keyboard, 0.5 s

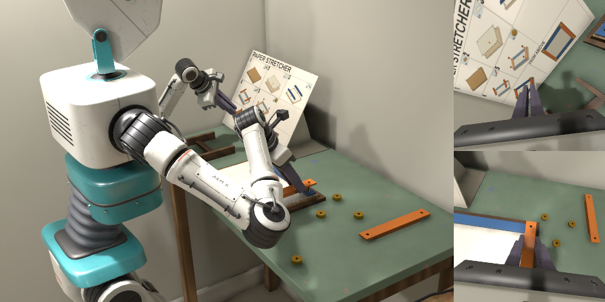R 142 709 1253, 46 86 24, 47 -1 -88, 29. L -26 650 1703, 51 72 47, -13 61 -78, 6. Base. Camera 771, -3 43 90, 100 7 0

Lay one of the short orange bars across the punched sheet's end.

R> a1 f7 e1 x28 L> z2
